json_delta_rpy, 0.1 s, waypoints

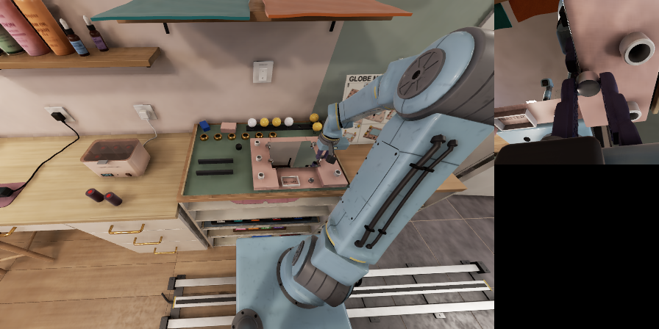R 447 -133 67, 0 0 -100, 0 -100 0, 21. Base. Camera 15 181 577, 62 -3 -79, -4 -100 0

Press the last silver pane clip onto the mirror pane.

{"arm": {"position": {"x": 0.0, "y": 0.0, "z": -5.0}, "rotation": {"roll": 0.2, "pitch": -0.3, "yaw": 0.0}, "grip": 0.00}, "base": {"forward": 0.0, "left": -0.3, "turn_left": 0.0}}
